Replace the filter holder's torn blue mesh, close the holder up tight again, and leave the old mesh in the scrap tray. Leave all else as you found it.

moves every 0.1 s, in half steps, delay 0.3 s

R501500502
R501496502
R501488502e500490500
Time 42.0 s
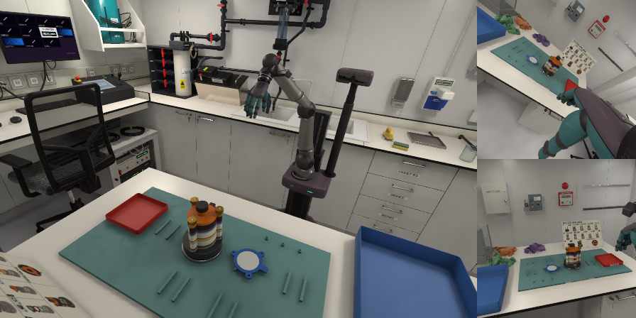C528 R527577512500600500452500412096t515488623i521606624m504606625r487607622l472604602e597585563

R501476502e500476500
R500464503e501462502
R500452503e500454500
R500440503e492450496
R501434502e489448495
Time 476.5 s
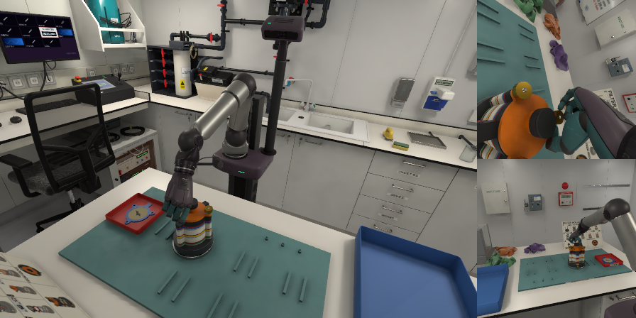C528 R460624383467594491529501404020t517523606i517572608m507543574r491540566l479539559e507544486

R498496501497390499500e412550454
R498496501499392496500
R498498501499392496500
R497500503499400498500
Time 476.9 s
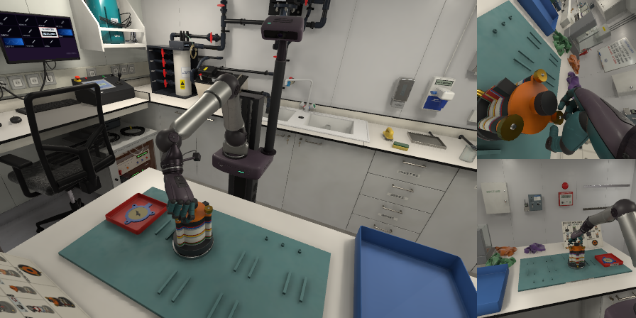C528 R461624382477594475577502436020t517523606i517572608m507543574r491540566l479539559e491545485

R495500504499414498500
R495500504502436499500
hold
R500500504502484499500
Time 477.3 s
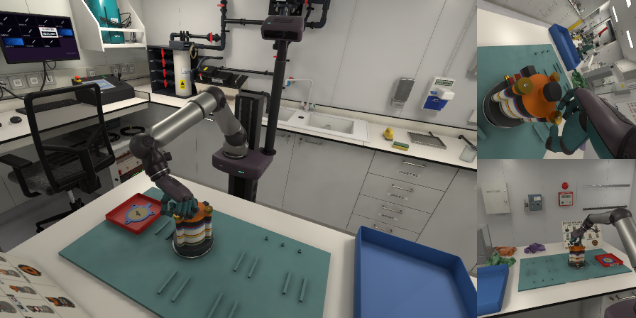C528 R462623381496594466599501489020t517523606i517572608m507543574r491540566l479539559e478556476

hold
hold
hold
hold
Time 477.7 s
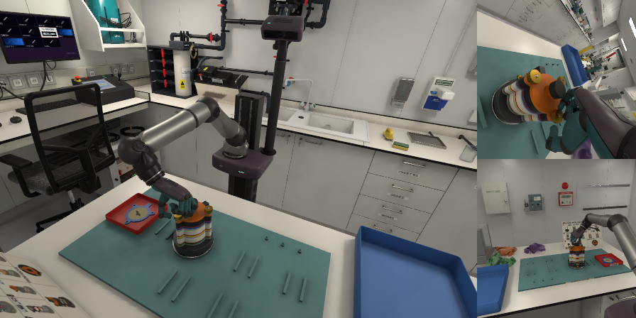C528 R461623381503594466599500511020t517523606i517572608m507543574r491540566l479539559e473565470

hold
R501498502
R502498499
hold
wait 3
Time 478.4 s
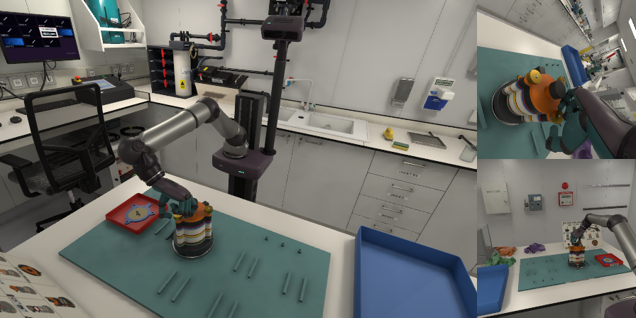C528 R462623381504594466599500511020t517523606i517572608m507543574r491540566l479539559e473565470

Rt501512500i502488500
hold
Ri501489500
Rt500501498i500496497
Rt501510494i503486491m500500498r499500498l500501498
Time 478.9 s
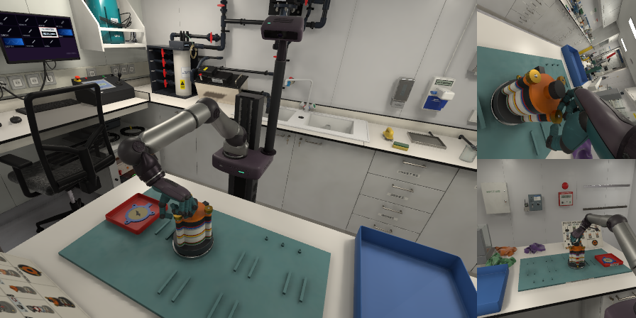C528 R462623381504594466599500511012t517528607i518566608m507543574r491540566l479539559e473566470

R499500503t502521488i505478484m500500497r500500497l500500497
R498498505500508500500t503524486i505476483m500500497
R498496505500524500500t503526486i505474483m500500497r500500497l501500497
R498496507498538501500m500500497r500500497
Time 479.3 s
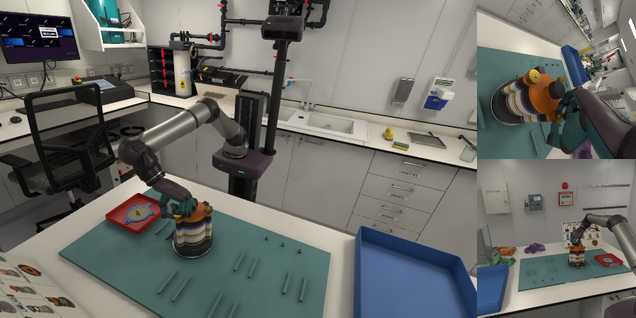C528 R462624381504594466599500511010t517529606i519563607m507543573r490540565l479539558e473566470

R498496507498546501500m500500497l501501498
R500496506498548501500m500500497r500500497l500500498e534452532
R500496506500550500500
R500496506500550500500t504525485m500500497r500501497l500500498
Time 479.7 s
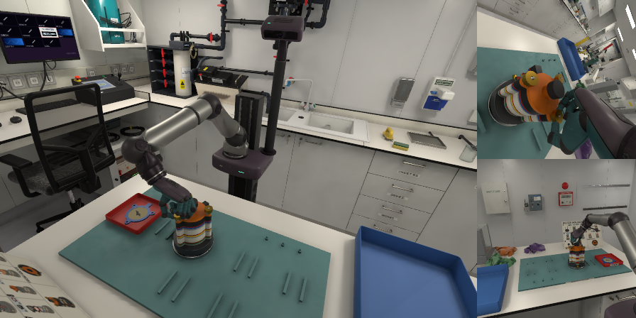C528 R462624381499594466600500498008t517530606i518563608m507543569r490540561l479539555e474562472

R500496504500550500500
R500496504500550500500
R501496504500552500500t504524485m500501498r499501499l500501499
R502496506500552500500
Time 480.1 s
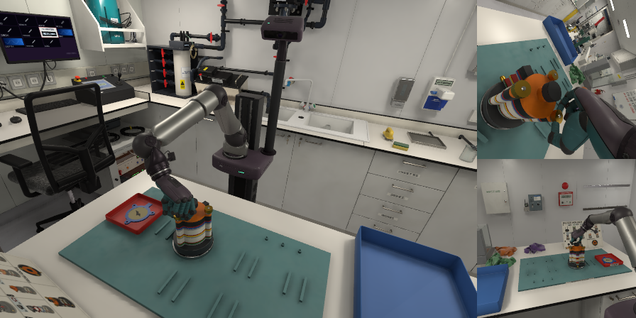C528 R461624381490594468595500470008t516530606i518563608m507543566r491540558l479539553e479554478

R502496506498550501500
R502496506498550501500t504524486i506474483m500501499r500501499l500501499
R502496506500550500500
R501496504500550500500
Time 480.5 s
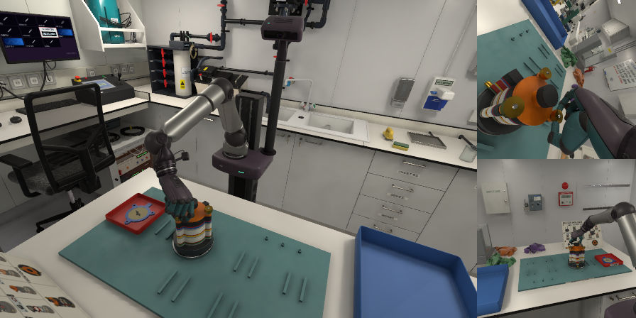C528 R461624381481594472583500444009t517530606i518563608m507544563r490541557l479540552e485549482

R503496503500550500500t504523486i506475483r500501499e550486509
R503496503500550500500
R503496503501550502500
R503496503499550503500t503522487i506475484
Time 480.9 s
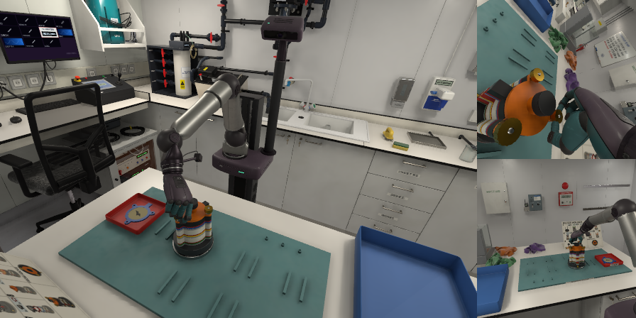C528 R460624382474594479564500423009t517531606i518564608m507545563r490542556l478541551e491545486

R503496503499552503500
R503496503498552501500
R503496503500550500500
R503496503500542500500
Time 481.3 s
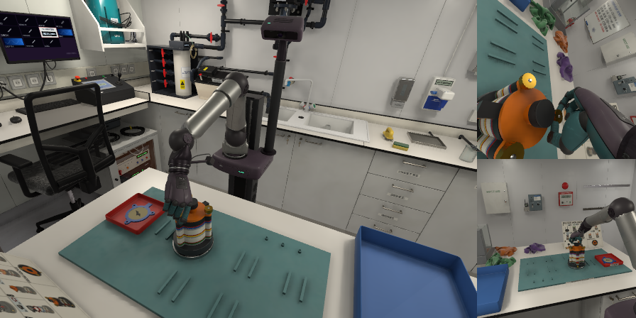C528 R460624382469594487540501408009t518530606i518563608m507545563r490543556l478541551e499543487

hold
hold
hold
hold
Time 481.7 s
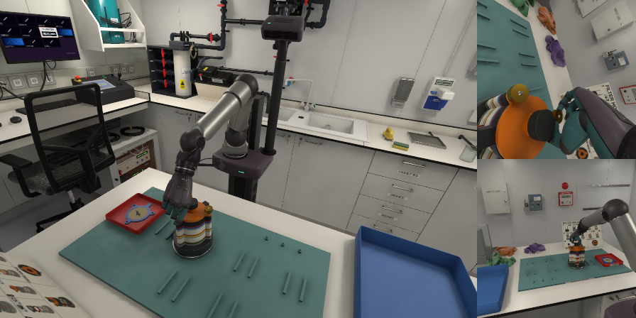C528 R460624383466594495514500401009t518530606i518563608m507545563r490543556l478541551e509544486

hold
Rt502517492i504481489
Rt500506497i501493497
Rt500499500i500501500
Rt500497501i500503500
Rt500495500i500504500
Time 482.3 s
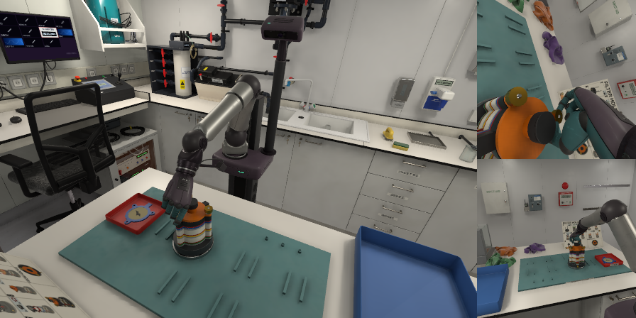C528 R460624383466594496511500401009t518530606i518563608m507545563r490543556l478541551e511545485

R503500501t499491500i499507499m500499505r500498504l500500503
Rt499492500m500498507r500499504l500499503
Rt499497499i499503499m500499508r500498507l501498506
Rt500501499m500500506l500499504
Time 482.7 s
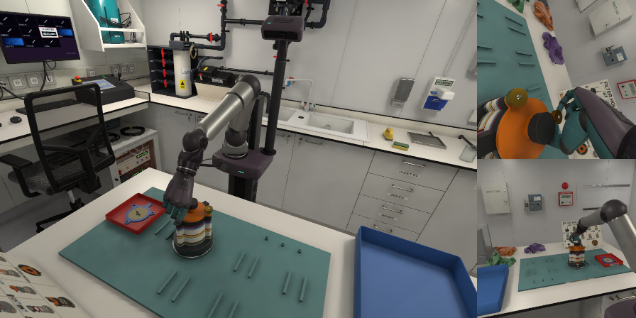C528 R460623383466594496511500401014t517527607i517567609m507545563r490543556l478541551e511545485

Ri500499500m499500504r500500504l500500503
Rm499500503r500500502l500500502
Rt500501500r500500502
Rm500500501r500500502
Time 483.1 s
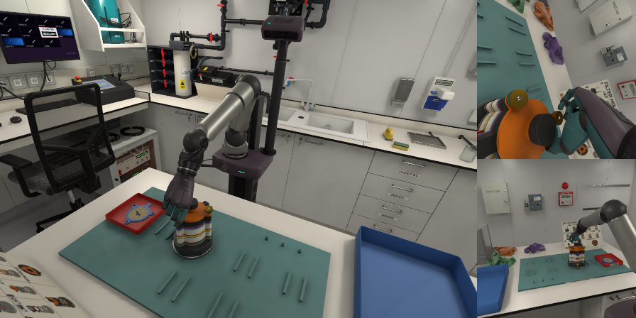C528 R460623383466594496512500401022t516521607i517572608m507544571r490540562l479540556e511545485

Rr500500502l500500501
R499498503500498500500
R499498503500482500500
R500498504500460500500
R498498505500434500500l501499501e416488510
R500496504499412498500
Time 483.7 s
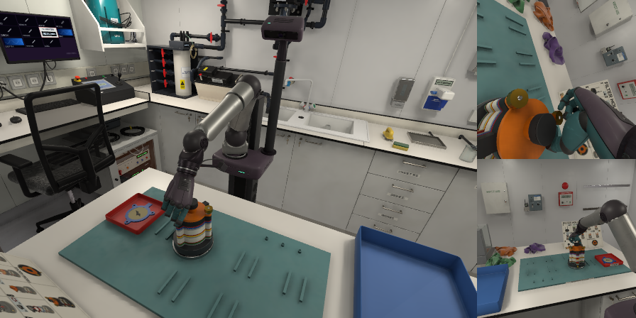C528 R460624383466594497512501401020t516522606i517571608m506544574r490541566l478540559e511545485

R499496503497400499500
R501496502497394499500
R499496503497392499500e409542464
R499496503499390496500
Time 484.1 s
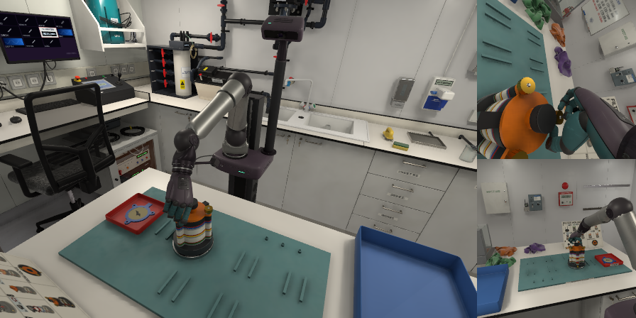C528 R461624383468594488541502409020t516522606i517571608m506544574r490540566l479539560e500543487

R496498501499390496500
R496498501499394498500
R495500504499406498500
R497500503501424497500
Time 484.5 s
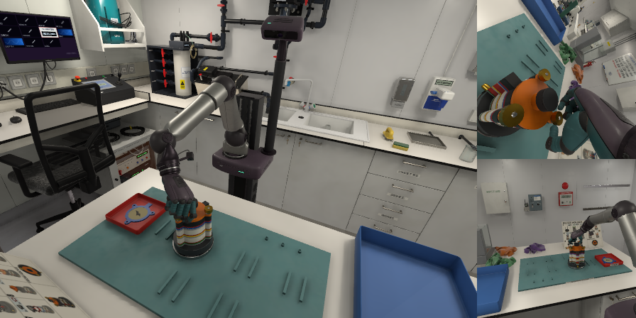C528 R461623382481594471585501448020t516522606i517571608m506544574r490540566l479539560e485548482

R498500505502452499500
R498500505502476499500
hold
hold
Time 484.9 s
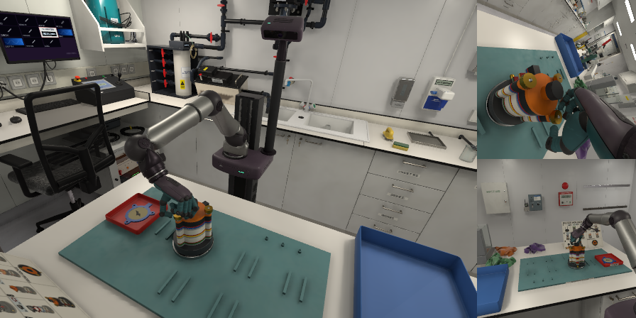C528 R462623381500594465600500500020t516522606i517571608m506544574r490540566l479539560e474561473

R501500502
hold
Rt501512500i501488500
hold
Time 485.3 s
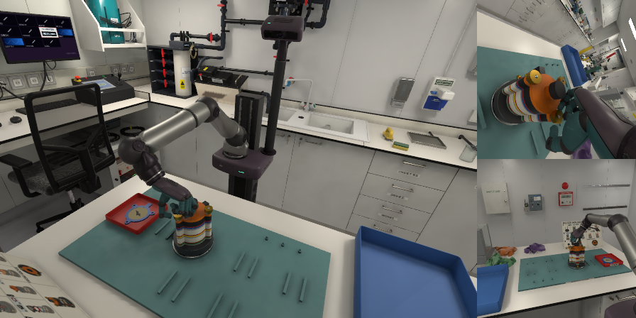C528 R462623381504594466599500511020t516522606i517571608m506544574r490540566l479539560e472565470

Ri501490500
Rt500503498i501495497r500500499
Rt501510493i503485490m500500498r500500497l500500498
R499500503t502520487i505477483m500500497l501500497
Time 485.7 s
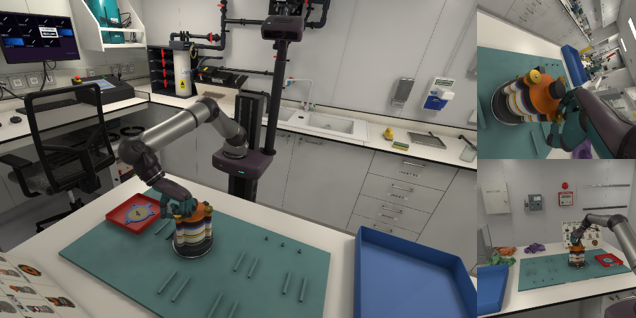C528 R462624381504594466599500511010t517529607i517565609m506543574r490540566l479539560e472565470

R499498503500508500500t503524486i506476483m500500497r500500497
R498496505500522500500t503526486i506474483m500500497r500500497l501501497
R498494505498536501500m500500497r500500497
R498494505498546501500m500500497r500500497l500500498e531450531
